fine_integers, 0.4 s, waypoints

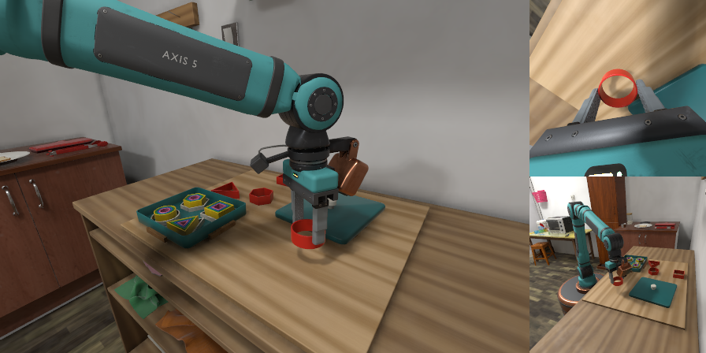R 649 -292 84, 0 0 -100, 39 92 0, 63. Base. Camera 304 -543 340, 65 68 -34, 71 -70 -5
64857,-29236,8357,6329,30757,-46,6321,0,0,0

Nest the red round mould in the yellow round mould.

59941,-13847,9221,6327,30783,22,5930,7,-6,-1
